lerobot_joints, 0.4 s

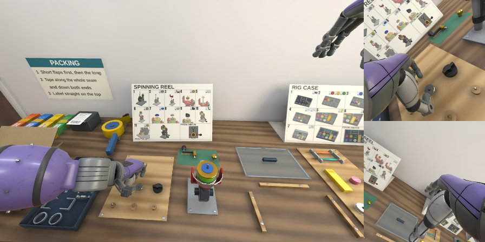R joints 137 58 -65 87 -100 100 -153, 531 -325 458, 0 0 -100, 100 0 0, 96, tips 15 -12 123, 21 106 124, 4 106 125, -13 107 122. L joints 113 60 -116 124 31 -50 75, 466 179 37, 0 0 -100, -97 25 0, 25, tips 16 -19 107, 17 -74 108, 6 -44 74, -10 -40 66. Torso joints 416. Base. Head 3 34. Camera 180 4 515, 82 4 -56, 5 -100 0
{"right_j1.pos": 137.4, "right_j2.pos": 57.8, "right_j3.pos": -64.5, "right_j4.pos": 87.5, "right_j5.pos": -99.7, "right_j6.pos": 100.3, "right_j7.pos": -153.2, "right_grip.pos": 100, "right_thumb_x.pos": 15.0, "right_thumb_y.pos": -12.0, "right_thumb_z.pos": 123.1, "right_index_x.pos": 21.1, "right_index_y.pos": 105.6, "right_index_z.pos": 124.2, "right_middle_x.pos": 4.0, "right_middle_y.pos": 106.3, "right_middle_z.pos": 125.3, "right_ring_x.pos": -12.5, "right_ring_y.pos": 106.7, "right_ring_z.pos": 121.6, "left_j1.pos": 113.5, "left_j2.pos": 60.4, "left_j3.pos": -116.3, "left_j4.pos": 123.9, "left_j5.pos": 31.3, "left_j6.pos": -49.9, "left_j7.pos": 74.7, "left_grip.pos": 26, "left_thumb_x.pos": 16.1, "left_thumb_y.pos": -19.2, "left_thumb_z.pos": 106.8, "left_index_x.pos": 16.5, "left_index_y.pos": -74.3, "left_index_z.pos": 107.6, "left_middle_x.pos": 6.2, "left_middle_y.pos": -43.6, "left_middle_z.pos": 74.1, "left_ring_x.pos": -9.9, "left_ring_y.pos": -40.1, "left_ring_z.pos": 66.0, "t1.pos": 415.7, "forward.pos": 0.0, "left.pos": 0.0, "turn_left.pos": 0.0, "pan.pos": 2.9, "tilt.pos": 34.4}

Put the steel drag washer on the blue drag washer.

{"right_j1.pos": 137.3, "right_j2.pos": 57.8, "right_j3.pos": -64.6, "right_j4.pos": 87.6, "right_j5.pos": -99.6, "right_j6.pos": 100.3, "right_j7.pos": -153.1, "right_grip.pos": 100, "right_thumb_x.pos": 14.9, "right_thumb_y.pos": -12.0, "right_thumb_z.pos": 123.1, "right_index_x.pos": 21.1, "right_index_y.pos": 105.6, "right_index_z.pos": 124.3, "right_middle_x.pos": 3.9, "right_middle_y.pos": 106.3, "right_middle_z.pos": 125.3, "right_ring_x.pos": -12.6, "right_ring_y.pos": 106.7, "right_ring_z.pos": 121.6, "left_j1.pos": 110.6, "left_j2.pos": 58.9, "left_j3.pos": -117.6, "left_j4.pos": 121.4, "left_j5.pos": 26.7, "left_j6.pos": -48.1, "left_j7.pos": 77.9, "left_grip.pos": 26, "left_thumb_x.pos": 16.1, "left_thumb_y.pos": -18.9, "left_thumb_z.pos": 106.9, "left_index_x.pos": 16.5, "left_index_y.pos": -74.2, "left_index_z.pos": 107.6, "left_middle_x.pos": 6.2, "left_middle_y.pos": -43.6, "left_middle_z.pos": 74.2, "left_ring_x.pos": -9.9, "left_ring_y.pos": -40.4, "left_ring_z.pos": 65.3, "t1.pos": 416.4, "forward.pos": 0.1, "left.pos": 0.1, "turn_left.pos": 0.0, "pan.pos": 2.9, "tilt.pos": 34.5}
